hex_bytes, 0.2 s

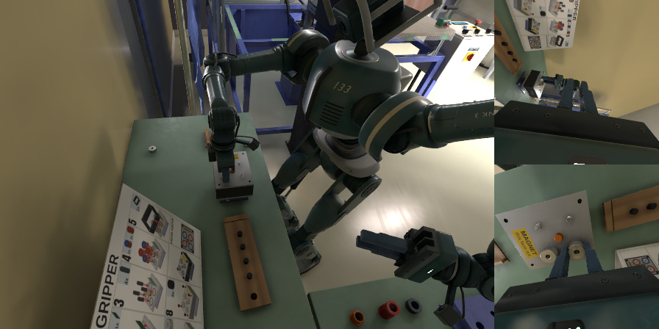R -42 601 514, 2 100 -1, 18 -1 -98, 28. L 238 426 215, -95 0 31, 0 -100 2, 13. Base. Camera 728, 3 73 68, 100 -4 0

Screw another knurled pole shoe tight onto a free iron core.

8018008008037F3D5CFFB800800800800800800E20800800800
